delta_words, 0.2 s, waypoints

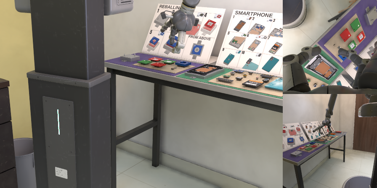R 143 313 1640, -26 92 30, -12 -34 93, 47, tips 0 -36 162, 30 124 157, 0 34 162, -30 124 157. Base. Camera 438, 1 31 95, 100 -2 0

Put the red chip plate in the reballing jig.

R left 9 down 11 away 32 tipnear 2 ccw 11 tipright 7 open 4t500498499i500500499m500502501r500500499 B500500500
